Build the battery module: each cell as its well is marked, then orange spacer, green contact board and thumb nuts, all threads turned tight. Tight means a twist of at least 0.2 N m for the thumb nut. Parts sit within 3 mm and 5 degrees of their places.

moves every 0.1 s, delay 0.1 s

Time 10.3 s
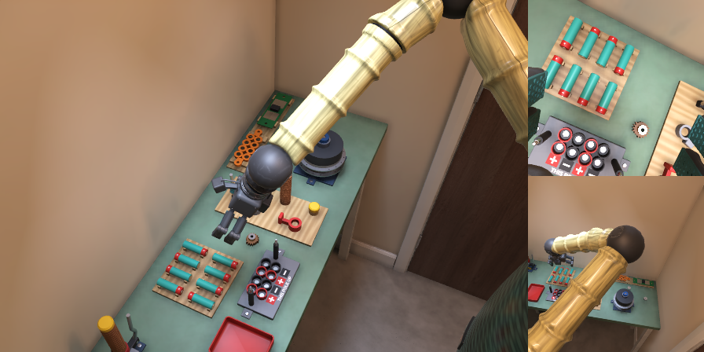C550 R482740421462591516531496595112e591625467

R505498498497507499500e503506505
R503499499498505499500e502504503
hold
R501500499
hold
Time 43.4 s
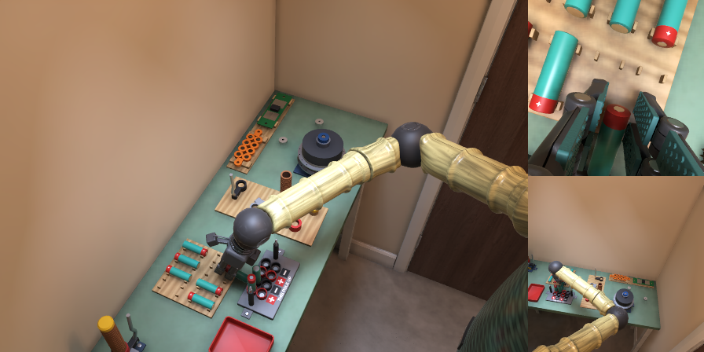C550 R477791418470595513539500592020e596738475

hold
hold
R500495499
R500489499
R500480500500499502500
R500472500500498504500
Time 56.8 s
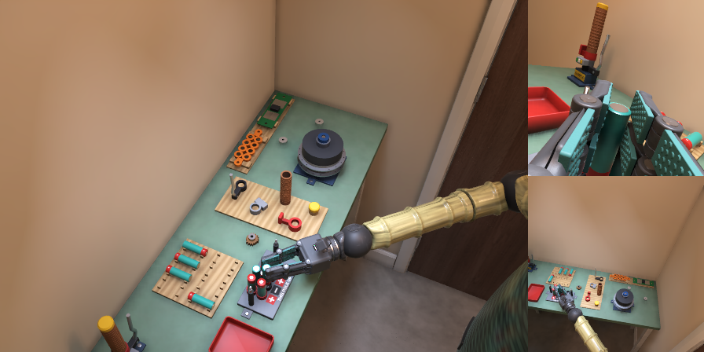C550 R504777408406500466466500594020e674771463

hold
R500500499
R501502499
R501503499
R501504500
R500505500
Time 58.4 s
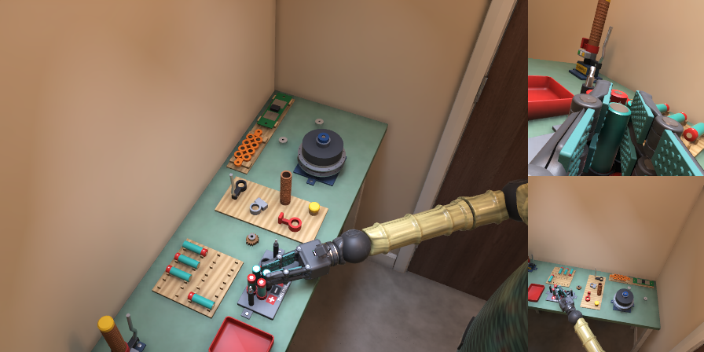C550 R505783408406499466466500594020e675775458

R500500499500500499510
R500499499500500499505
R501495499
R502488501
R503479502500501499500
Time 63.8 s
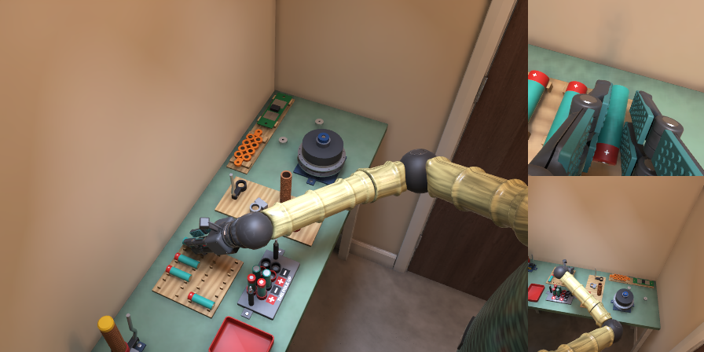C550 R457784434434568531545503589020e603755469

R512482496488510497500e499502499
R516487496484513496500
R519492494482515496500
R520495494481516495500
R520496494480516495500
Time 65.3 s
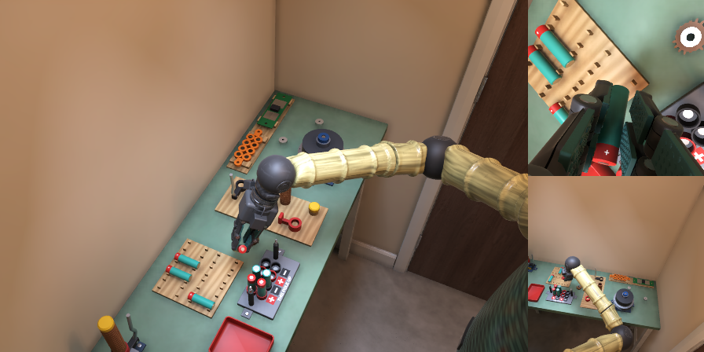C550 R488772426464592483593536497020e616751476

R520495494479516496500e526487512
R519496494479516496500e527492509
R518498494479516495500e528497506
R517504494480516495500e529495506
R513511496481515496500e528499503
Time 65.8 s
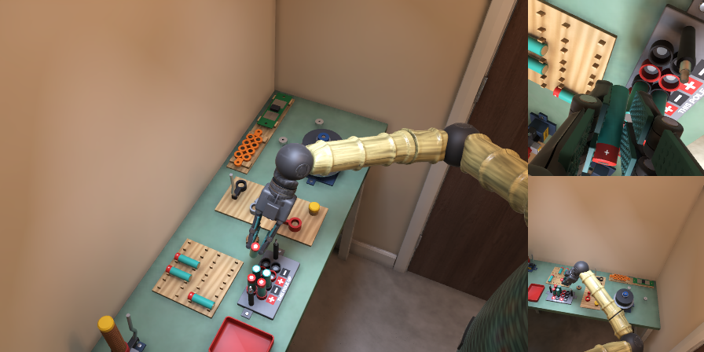C550 R498770423463584460589519458020e630745482

R510516497483513497500e526509498
R507520498487511497500e520513495
R505521498491507498500e515512494
R503518499495504499500
R501513499
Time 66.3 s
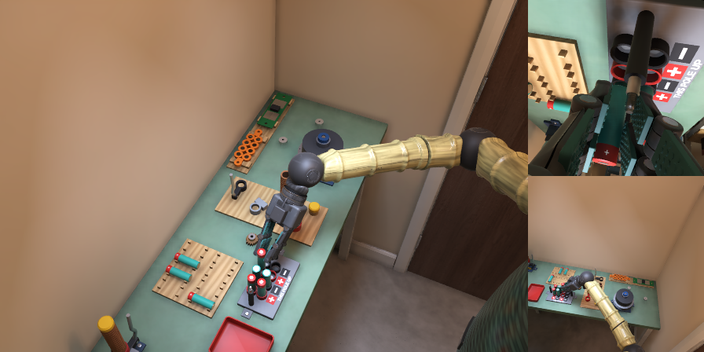C550 R503780422459575448579501438020e642749481

R500506500
hold
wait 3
R500500499
R499501499
R499503499
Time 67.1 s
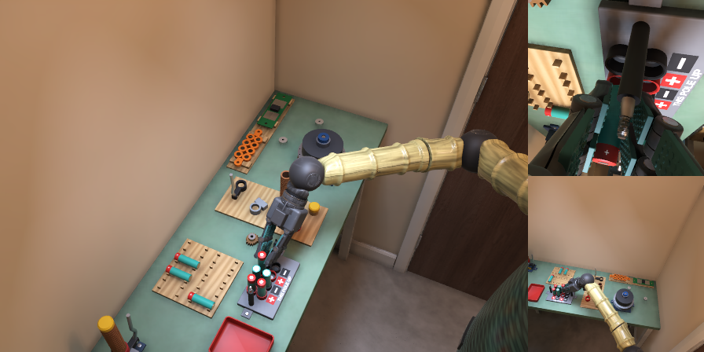C550 R503782422458574448578500438020e643750480

R499504499499500500500
R499505500
R499505500
R500505499
R500505499
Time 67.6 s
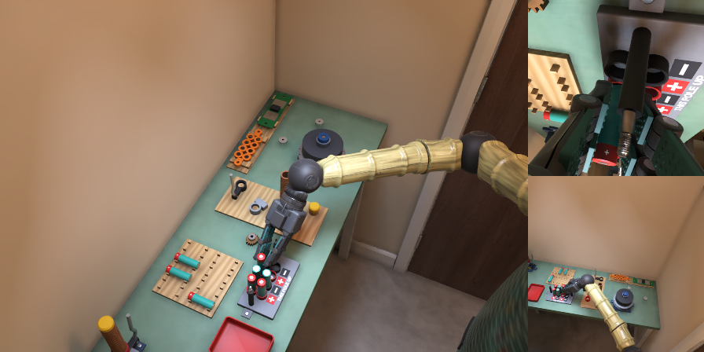C550 R502785422458574447578500438020e643751480

R500505500
R500505500
R500505499
R500504499
R500502500
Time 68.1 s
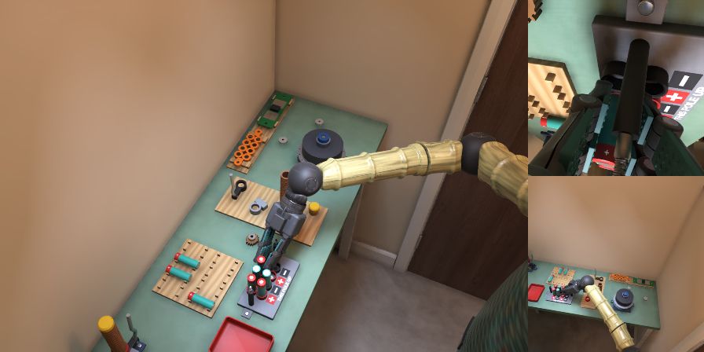C550 R502788421458574447578500438020e643752479

R500502500
hold
hold
R500501499500500500510
R500499499500500500505
R500495500500500499500e499501500
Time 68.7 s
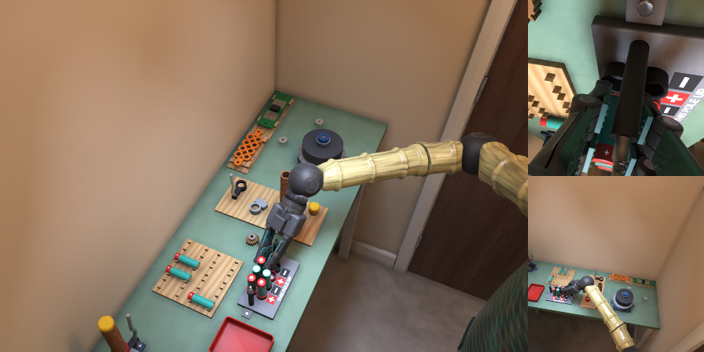C550 R502788421458574447578500438025e644752479

R501489501
R502479502
R503470503
R502464503501499500500
R499461502503498501506e493472513
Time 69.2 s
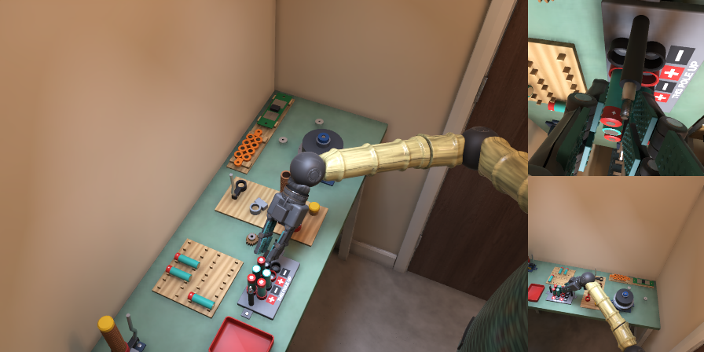C550 R503777423458574448578500438025e644749481

R495468501506495501500e487473512
R491478500510492502500
R487490499514488503500
R483498499517486504500
R482504500519485504500
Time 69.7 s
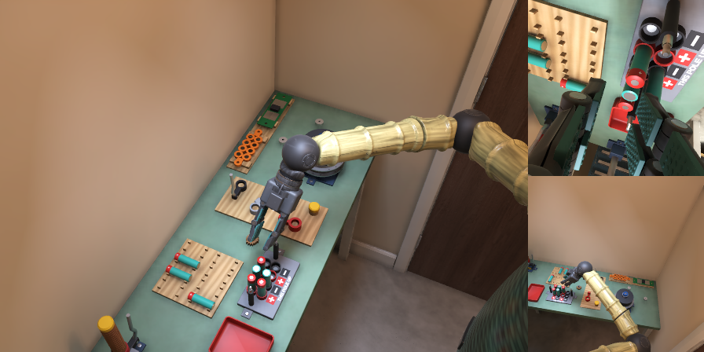C550 R498765423463583458588517455031e632737486

R482505500520484504500
R482505499520484504500
R481505499520485505500e473495497
R481506500520485505500e474495496
R482505500520485504500e475493497
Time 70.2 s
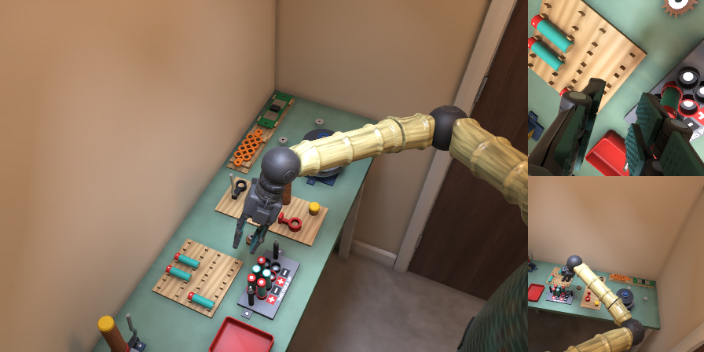C550 R488768423464591478593534489031e619733485

R482505499520485504500
R481505499520484505500
R481505499520484505500
R482505500520485504500
R482504499520485504500
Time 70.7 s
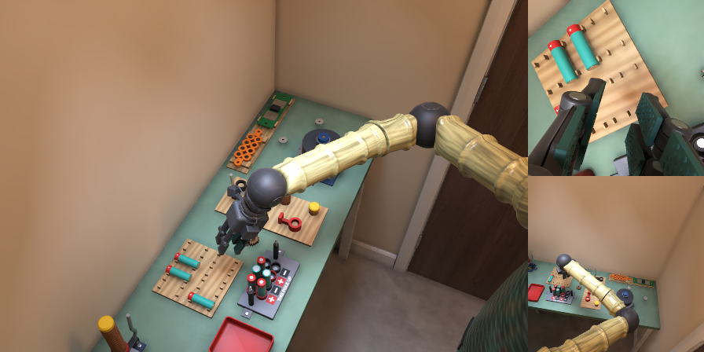C550 R478771423460591501587538531031e606729483

R482505499520484505500
R481505499520484505500
R482505500520485505500e485495495
R481504499520485505500e486496495
R481505499519484504500e487496495
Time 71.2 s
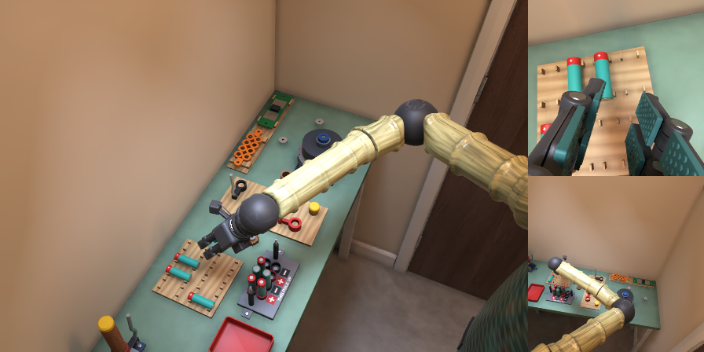C550 R468773423448583522569526568031e596724481

R482506499519485504500
R483506499518486505500
R486508499515488504500
R490509499511491503500
R494509499507494502500
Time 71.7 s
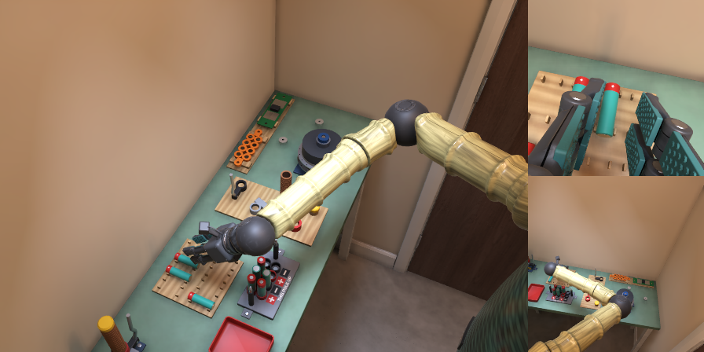C550 R458778422434568532546503589031e590722478

R497507499504497501500
R499504499
hold
R500500500
hold
hold
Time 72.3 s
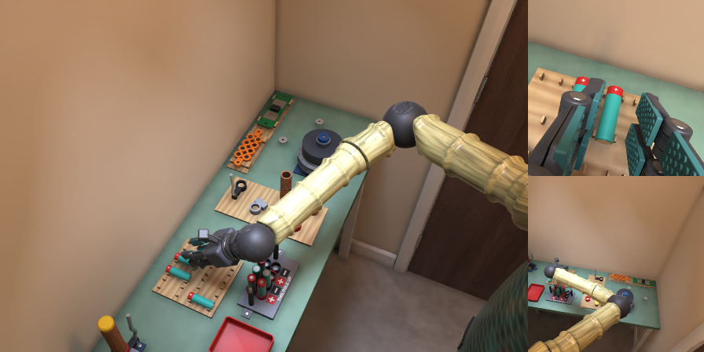C550 R457780422433567532543500590031e589723478

R498502500
R497506501
R494510503
R492514505
R492516505
R492516504500499500500
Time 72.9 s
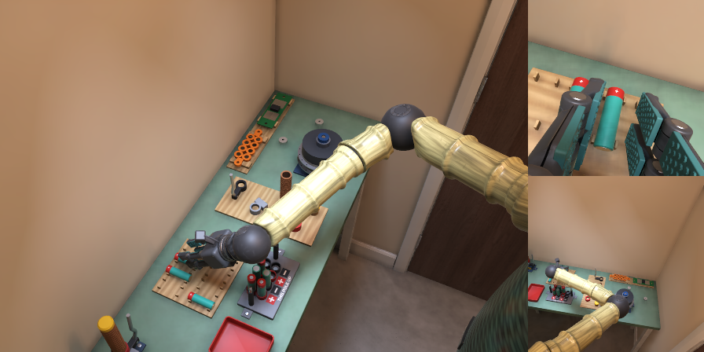C550 R454785424433567532543500590031e588725476

R493513503
R495510502
R498506501
R499502500
hold
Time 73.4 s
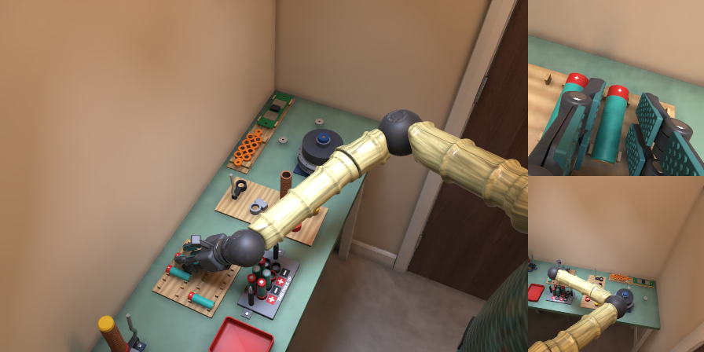C550 R451791425433567532542500591031e587727475

R500500500
R500500500500500500480
hold
hold
hold
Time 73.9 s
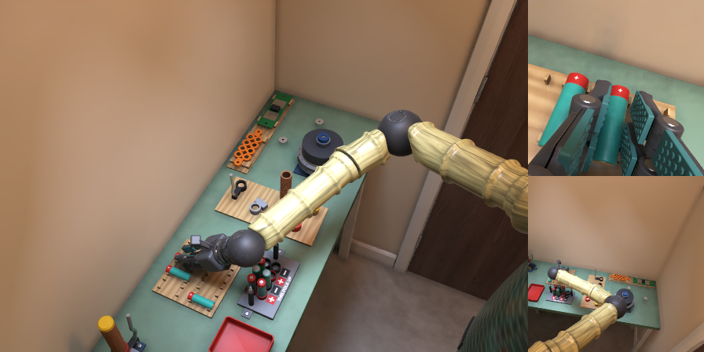C550 R451791425433567532542500591020e587727475

hold
hold
R500495500e500501500
R500489500e500498501
R502483500498502499500e501493503
R504478499496503499500
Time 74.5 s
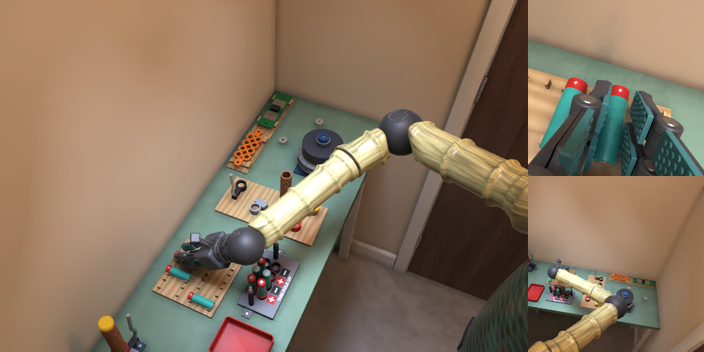C550 R451788425433567532543500590020e587727475

R508477499493506499500
R512480500489510499500
R516486501485513498500
R519491501483515497500
R520493500481516497500
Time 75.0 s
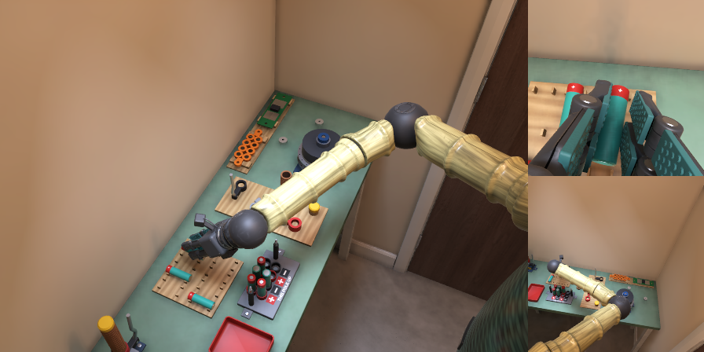C550 R458778426440575528558516580020e590724478

R521493500481516498500
R521494501481516498500
R521494500480516497500e518511504
R521493501481516497500
R520494500481517497500
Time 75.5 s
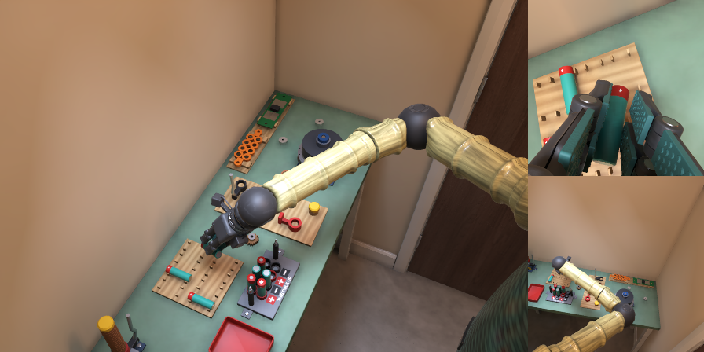C550 R470774426451586514580537548020e599728481

R520493500481517497500
R521494500480516497500
R520493501480516498500
R520493501481516498500
R520493500481516497500e525510503
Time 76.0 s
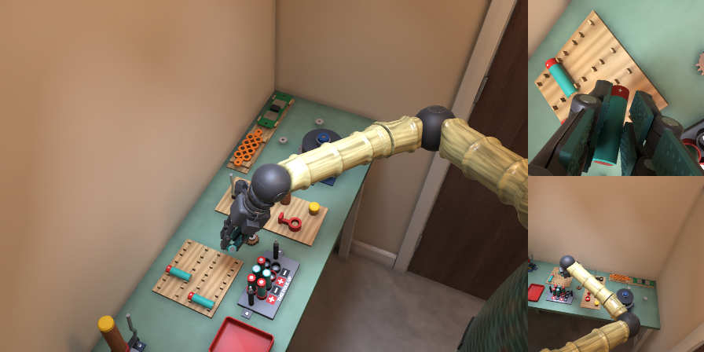C550 R482770426458590494591542500020e613732484

R520494500481516497500
R520493500481516497500
R520493500481516498500
R520493500481516498500
R520493500480516498500
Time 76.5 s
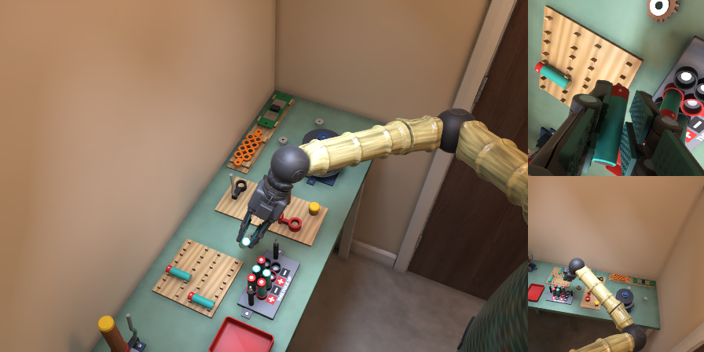C550 R492767427458587476587532462020e625736485

R520493500480516497500e532508500
R520494501481516497500e532508499
R518498500483514498500e531507499
R516505499485512498500
R512516500488510499500
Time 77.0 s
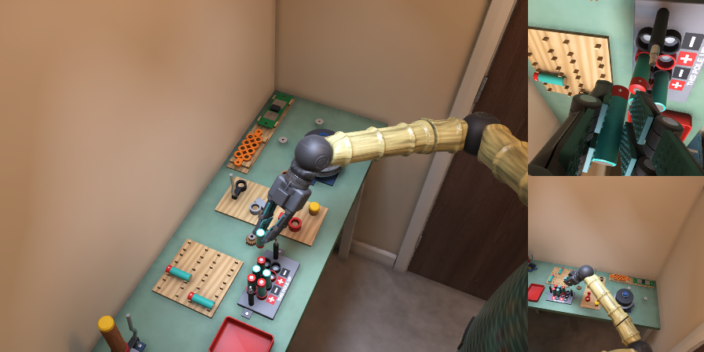C550 R503764427452578460572508431020e642740486

R507526500492506499500
R503532500496503499500e511513493
R501532499499501500500e507514493
R500524499
R500514500
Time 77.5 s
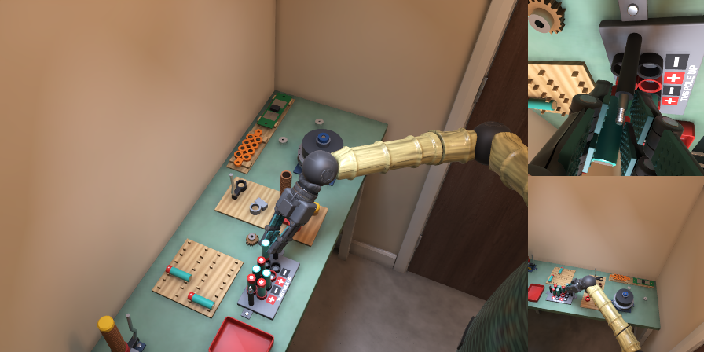C550 R506780427450574456566500425020e651745483

R500506500
hold
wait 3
R500500499
R501501499
R501503499500501499500
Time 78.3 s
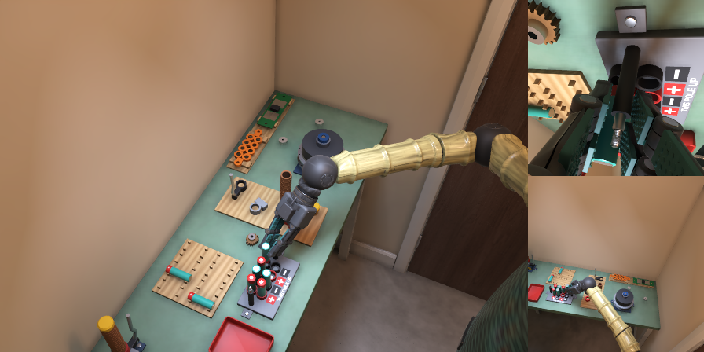C550 R506782427450574456566500425020e652747482

R500504500
R500505500501500500500
R500505500
R500504500
R500504500
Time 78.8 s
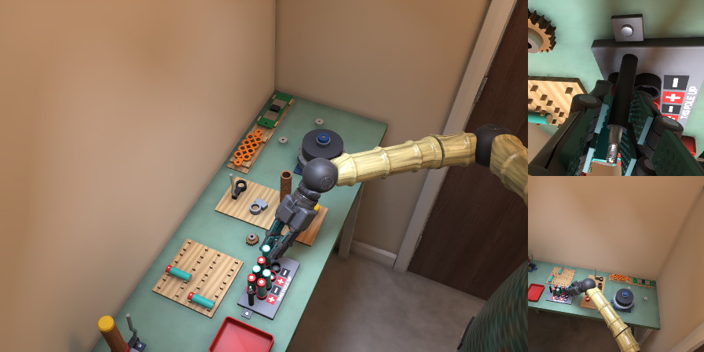C550 R506785427450575457565500424020e652747482

R501506500
R500506500
R500505500
R500503499
R500502499
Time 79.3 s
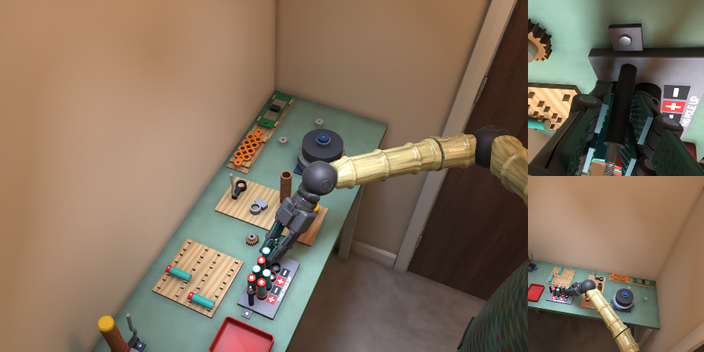C550 R506788427450575457565500424020e652748482

hold
R500501500
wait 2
R500500500500500499510
R500499499500500499505
R501495500
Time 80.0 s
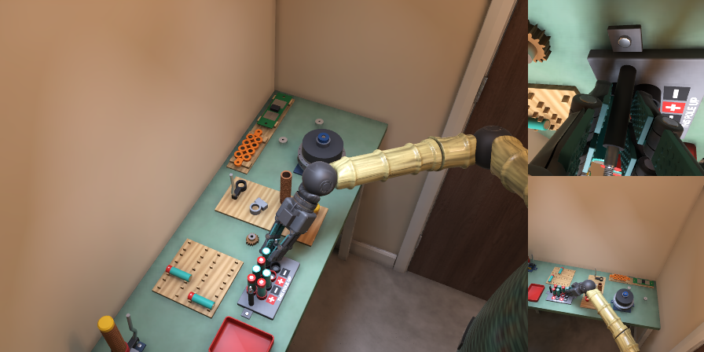C550 R506788427450575457565500424020e652748482

R502488501e501498501
R502478502e502494503
R502470502e500489505
R501463501501499500500e497486507
R500462498502496500506e492486507
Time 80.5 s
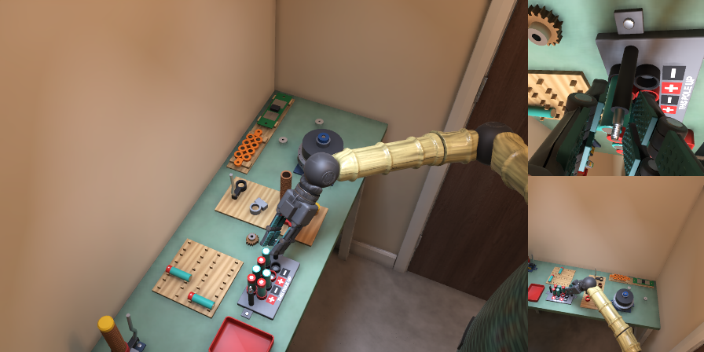C550 R507779428450575457565500424025e652745483

R494468497503492501500e483490505
R488478493505487501500
R482492490508482501500
R478501489510479501500
R477506487510477501500e455502495
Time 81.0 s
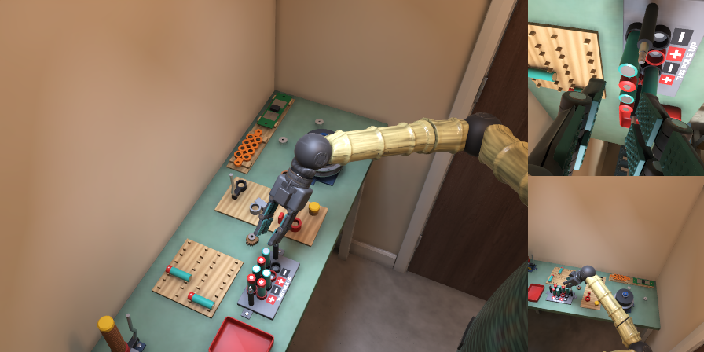C550 R503765426457578455579507439031e641740485

R477506487510477501500e455501494
R477507487511477501500e455498493
R477507487511476501500e455496492
R477507487511476501500e456495491
R477507487511477502500
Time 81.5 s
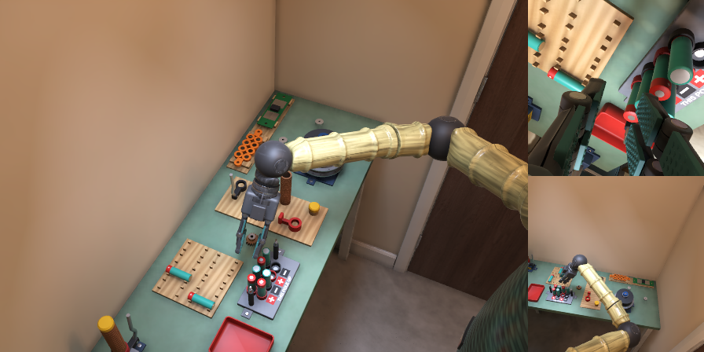C550 R490768419477587456597517482031e616739482

R477507487511477502500
R477507487511477501500
R476507488511477501500
R476506488511476502500e461491485
R477506487511476502500e463492484
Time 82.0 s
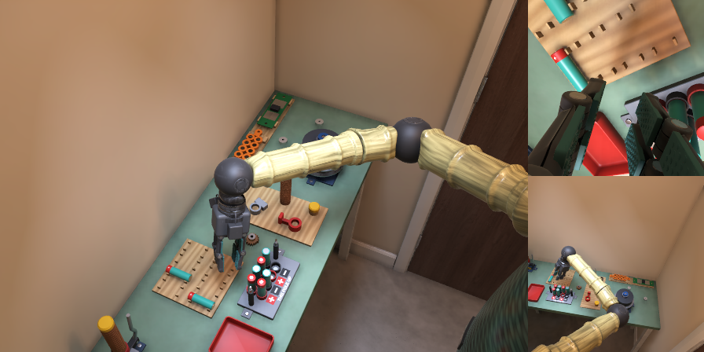C550 R477773412492594467594518530031e593734475

R478507487511477502500
R477506488511477502500
R477507488510477501500
R477508488510477501500
R478508489510478502500
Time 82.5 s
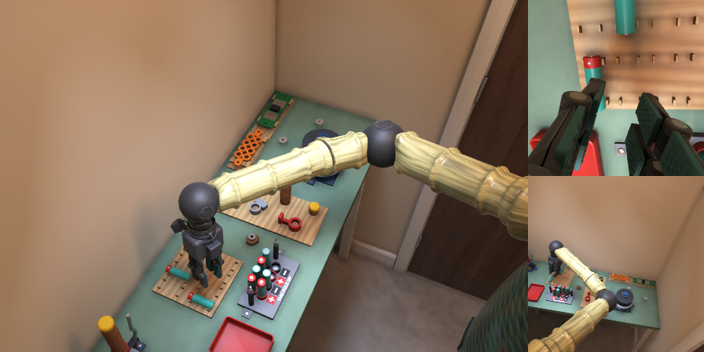C550 R463777404501599487566509575031e569726463

R482509490509482502500e479495484
R486510492507487502500
R492510496504492501500
R496508498502496500500
hold
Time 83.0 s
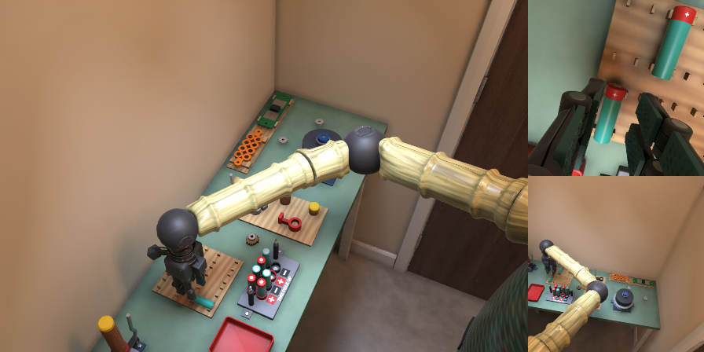C550 R455782400501600499544500590031e562724457

R500501499500500501500
hold
hold
R500503500
R499507500
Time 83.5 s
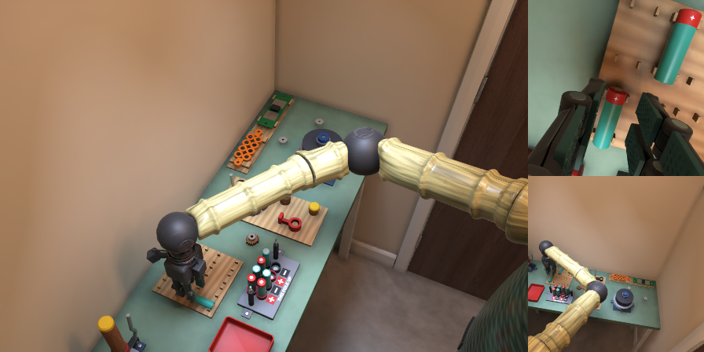C550 R455783400500600500543500590031e561725457

R499511500
R500514499
R500516499
R500516499
R500513499
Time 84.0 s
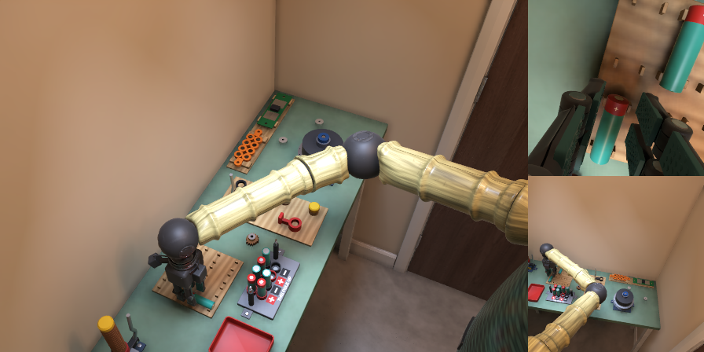C550 R455791400500600500543500590031e561728456

R500509500
R500505500
R500503500
hold
hold
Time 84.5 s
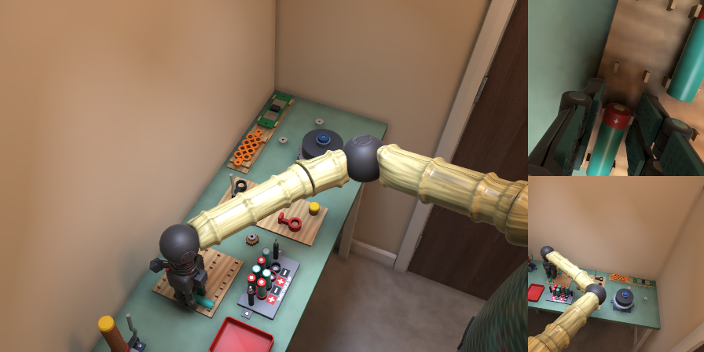C550 R455795400500600500543500590031e562729455

R500499499500500500480
hold
hold
R500500500
hold
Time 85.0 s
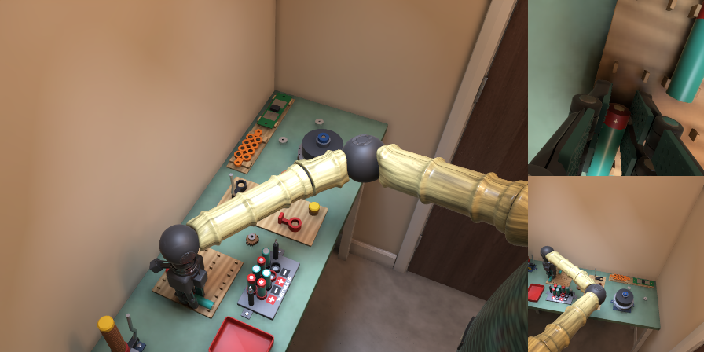C550 R455794400500600500543500590020e562729455

hold
R500495500
R501489500
R502481500500499502500e504495506
R505476501500498504500e508494510
R511472503500497508500e518492519
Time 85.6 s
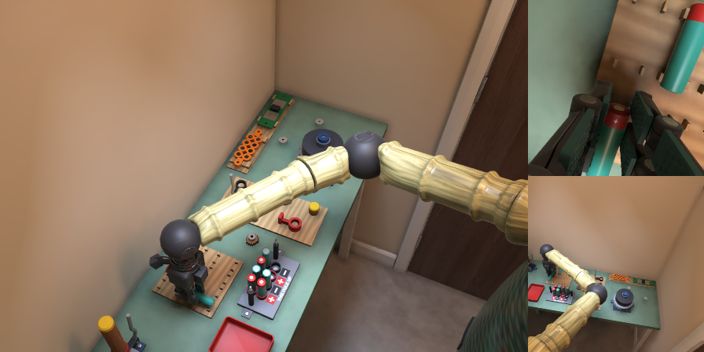C550 R455789400498600500542501591020e562728457

R517470506501495513500e529492527
R523471507501493517500e542496533
R527474508501492520500
R529476508501492522500
R529476508501491523500
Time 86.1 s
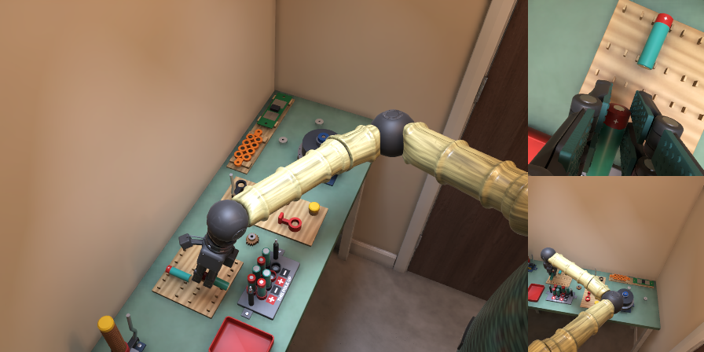C550 R467773404467595500529510595020e580725472

R530476508501491523500
R530476508501491523500e564508522
R529476508501491523500
R529477508501491523500
R529479508501491524500
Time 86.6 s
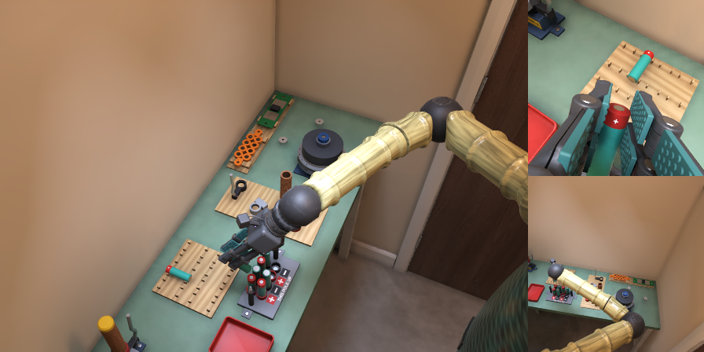C550 R483759408430571493507516598020e614727486

R528484508501491524500
R526493508501491524500
R523504507501491523500
R517512505501493519500
R512516504501494515500
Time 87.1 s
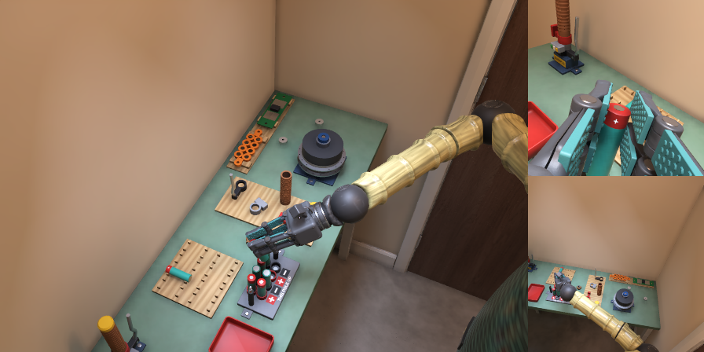C550 R499756412408533479482511598020e654734488

R510518503501495514500
R510519503501496513500
R509520503501496512500
R507521503500496511500
R506521502500497510500
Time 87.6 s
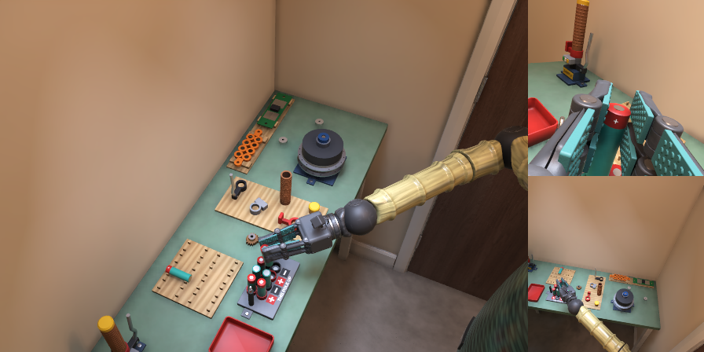C550 R504764414405514471472505596020e667747480

R507522502501497509500
R507525502501497508500
R505522502500499506500
R502516500
R500508500500500501500
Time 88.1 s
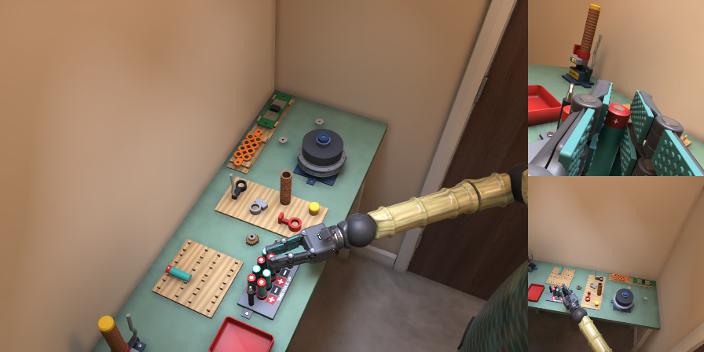C550 R508776415406500467467500594020e678766466

hold
R499501500
hold
hold
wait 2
R500501499
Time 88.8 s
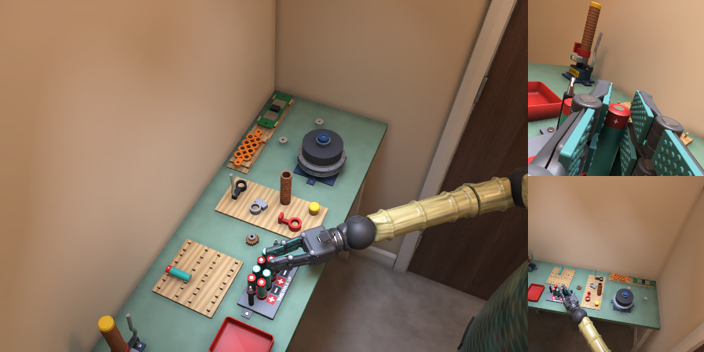C550 R507778415406500467467500594020e678768464

R501503499
R501505499
R500505499
R500505499
R500505499
